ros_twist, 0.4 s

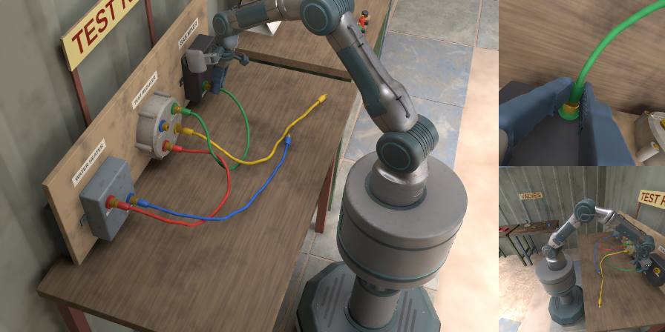R 664 -189 89, 19 11 -98, -3 99 10, 15. Base. Camera 58 1132 1259, 24 -64 -73, -94 -34 0

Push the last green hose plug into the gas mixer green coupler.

twist: {linear: {x: 0.000, y: -0.001, z: 0.000}, angular: {x: 0.00, y: 0.00, z: 0.00}}
gripper: {position: 0.029}
cmd_vel: {linear: {x: 0.000, y: 0.000}, angular: {z: 0.000}}
